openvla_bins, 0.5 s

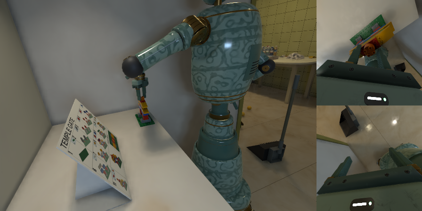R 606 -6 1276, 52 80 30, -8 40 -91, 110. L -106 -54 1032, 6 93 37, 51 -34 79, 46. Base. Camera 1240, -8 -93 -37

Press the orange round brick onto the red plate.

128 128 128 128 128 128 255 130 102 118 128 128 128 185 128 128 128
